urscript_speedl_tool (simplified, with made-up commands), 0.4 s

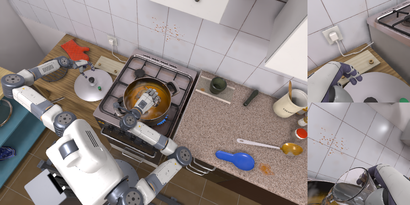R 11 976 528, 25 73 63, 56 -64 52, 59, tips 16 11 124, 20 84 125, 4 86 125, -13 87 121, -27 82 109. L -408 1182 817, 30 94 -17, -50 0 -86, 60, tips 15 -9 124, 24 -84 125, 6 -85 125, -10 -40 66, -21 -39 59. Base. Camera 1326, 4 89 45, 100 -5 0

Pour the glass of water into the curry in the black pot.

right: speedl(in_tool([0.002, -0.005, 0.006, -0.08, -0.17, -0.16]), a=5)
right: rq_move(137)
right: set_thumb([-0.003, 0.000, 0.001])
right: set_index([0.000, 0.000, 0.000])
right: set_middle([0.000, 0.000, 0.000])
right: set_ring([0.000, 0.000, 0.000])
right: set_little([0.000, -0.004, 0.000])
left: speedl(in_tool([0.000, 0.000, 0.000, 0.00, 0.00, 0.00]), a=5)
left: rq_move(94)
left: set_thumb([0.000, 0.000, 0.000])
left: set_index([0.000, 0.000, 0.000])
left: set_middle([0.000, 0.000, 0.000])
left: set_ring([0.000, 0.000, 0.000])
left: set_little([0.000, 0.000, 0.000])
set_base([0.000, 0.000, 0.000])
